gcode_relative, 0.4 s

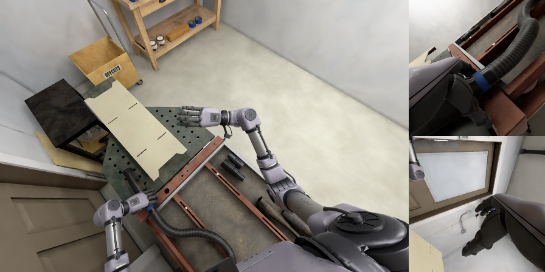R 522 -81 1163, 60 71 -36, -26 60 75, 88, tips 15 -5 125, 25 98 126, 5 98 126, -15 98 122, -38 94 107. L 313 265 813, -8 -7 -99, -14 99 -6, 91, tips 12 15 121, 25 -91 125, 5 -90 125, -15 -91 122, -40 -103 103. Base. Camera 213 -24 1713, 36 -16 -92, -40 -91 0

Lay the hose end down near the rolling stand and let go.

T1 G91 G1 X0.0 Y0.0 Z0.0 A0.0 B0.0 C0.0 S87.7
T2 G91 G1 X2.5 Y2.3 Z29.7 A0.0 B0.0 C0.0 S83.2
T2 M100 (thumb) 2.3 -13.2 3.2
T2 M100 (index) -0.1 -4.2 0.1
T2 M100 (middle) 0.0 -3.9 -0.4
T2 M100 (ring) -0.2 -4.2 0.0
T2 M100 (little) 2.2 8.1 4.0
